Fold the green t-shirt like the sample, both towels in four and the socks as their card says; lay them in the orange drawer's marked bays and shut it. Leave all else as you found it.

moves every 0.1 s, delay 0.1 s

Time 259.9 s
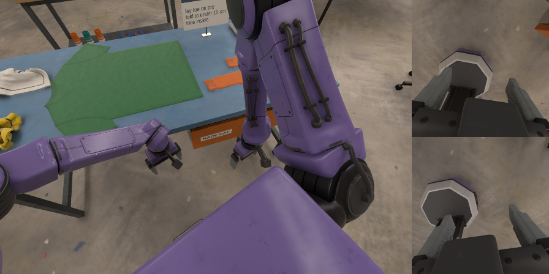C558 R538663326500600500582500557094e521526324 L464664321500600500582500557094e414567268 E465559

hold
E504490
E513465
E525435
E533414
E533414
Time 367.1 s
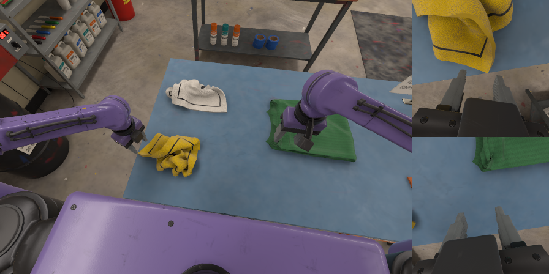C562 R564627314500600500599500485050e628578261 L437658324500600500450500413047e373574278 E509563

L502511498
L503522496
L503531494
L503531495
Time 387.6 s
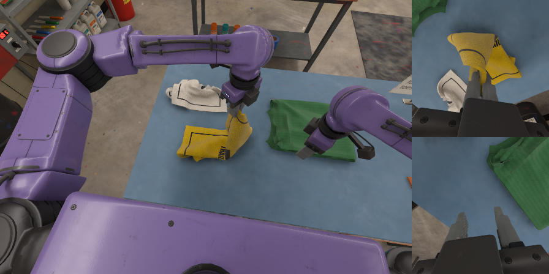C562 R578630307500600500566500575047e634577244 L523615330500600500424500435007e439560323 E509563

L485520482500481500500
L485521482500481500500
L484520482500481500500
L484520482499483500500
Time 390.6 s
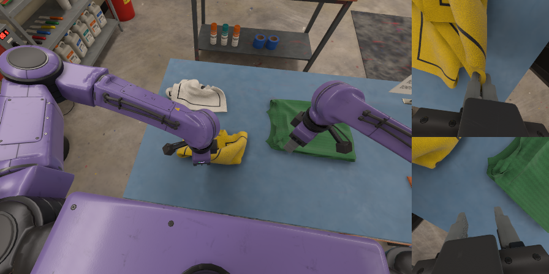C562 R570634315500600500577500564047e631582254 L497645304500600500507500400007e419566320 E509563

R462515533500520500500e474514545 L494502495500496500500
R462515533501520500500e471515542 L495502495500496500500
R463515533501520500500e469514539 L494502495500495500500
R462516533501520500500e468512536 L494502496500495500500
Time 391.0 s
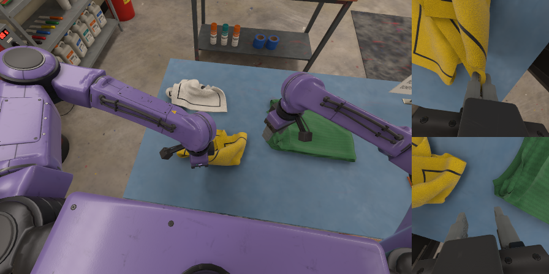C562 R557639326500600499590500544047e622586271 L495646303500600500512500401007e417566319 E509563

R462515533501520500500e466510534 L494502496500495500500
R462515533501520500500 L494503496500496500500
R462515533501520501500 L494503495500495500500
R462515533501520501500 L494502495500495500500
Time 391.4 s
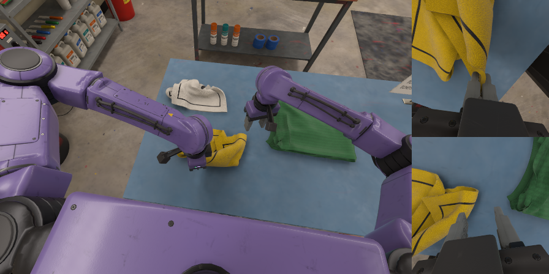C562 R544645338501600499598500521047e610590283 L493647301500600500518500402007e416566319 E509563

R464514531501519501500e461507524 L495502495500495500500
R475509522501513500500 L496501497
hold
hold
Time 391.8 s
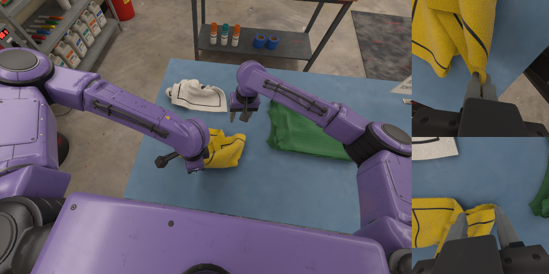C562 R533649347500600499600500501047e597592292 L492648300500600500523500403007e415566318 E509563

hold
hold
hold
R499501500
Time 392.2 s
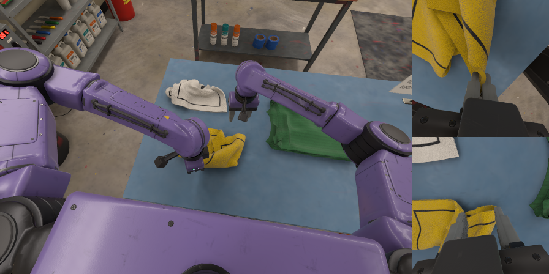C562 R533649348500600500600500500047e595592293 L491648300500600500523500403007e414566318 E509563

hold
hold
hold
hold
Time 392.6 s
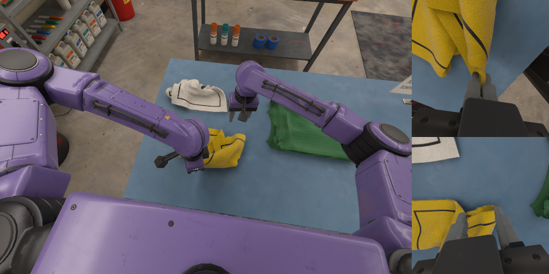C562 R533649348500600500600500501047e596592293 L491648300500600500523500403007e414566318 E509563

hold
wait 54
R499499499500486500500 L497500501500501500500
R497499498500471500500e498505499 L494499502500502500500
R496499497500459500500 L491499503500503500500
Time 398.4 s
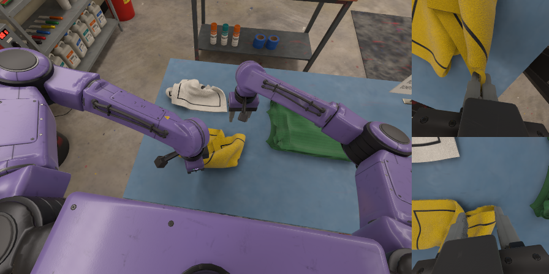C562 R533649348500600500600500504047e596592293 L491648300500600500522500403007e414566318 E509563

R495499497500457500500e496508499 L491499504
R496498497500456500500e498506499 L491499504500503500500
R496499497500457500500e497507499 L491499504
R497499497500457500500e498505499 L491499503500503500500
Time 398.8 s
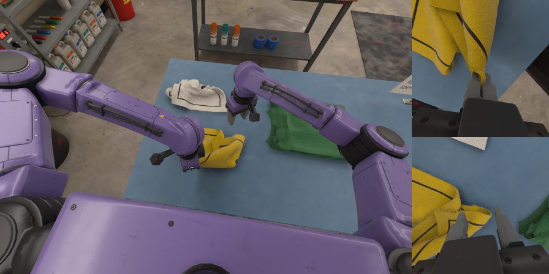C562 R531649347500600500585500552047e595594292 L488647301500600500519500402007e410566316 E509563

R496499497500457500500 L491499503
R496498497500456500500e497506499 L491500503500503500500
R495499497500456500500e497508498 L491500504500503500500
R496499497500456500500e496509498 L491499504500503500500
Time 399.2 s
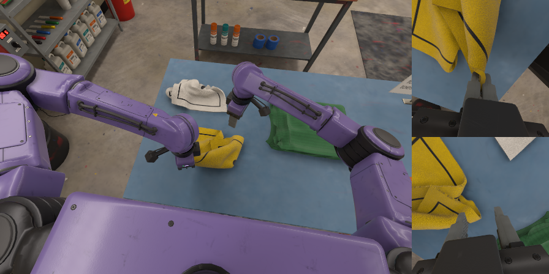C562 R530648346500600500547500588047e594596292 L485647302500600500516500401007e406566314 E509563

R495499496500457500500e497507498 L491499504500503500500
R493499494500457500500e496506499 L491499503
R490500491500457500500e496507499 L491500503500503501500
R489501490500457500500e495507499 L491499504
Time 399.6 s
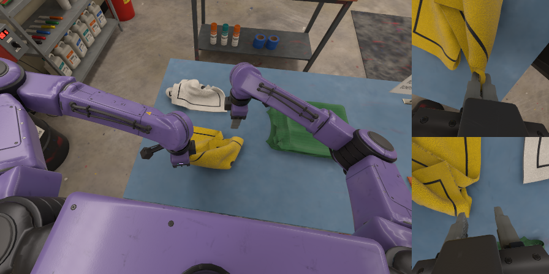C562 R528648344500600500496500600047e593599291 L482647304500600500513500401007e402566312 E509563

R488501489500457500500e495508498 L491499504500503500500
R488501488500458500500e494508498 L491499504500503500500
R487501488500458500500e494508498 L490499504500503500500
R487502488500458500500e494508498 L490499504501503500500
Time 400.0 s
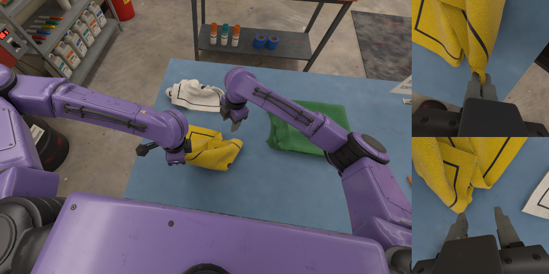C562 R524648341500600500446500584047e591601291 L479647305500600500509500400007e399566310 E509563

R488501489500457500500e494508499 L491499504501503500500
R488501489500457500500e494508498 L491499504
R488501489500457500500e493509498 L491499504500503500500
R487501488500457500500e493508498 L491499504
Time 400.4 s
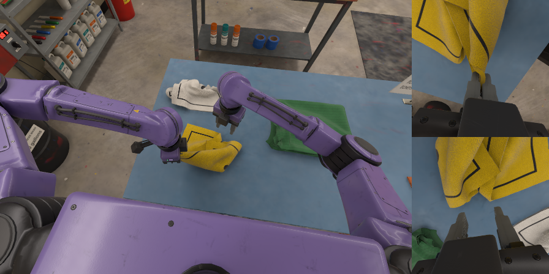C562 R520649337500600500412500547047e589604290 L476646306500600500506500400007e395566307 E509563

R488501489500460501500e493508498 L492500504500503500500
R491501492500472500500e495506499 L494500503
R496500496500486500500
hold
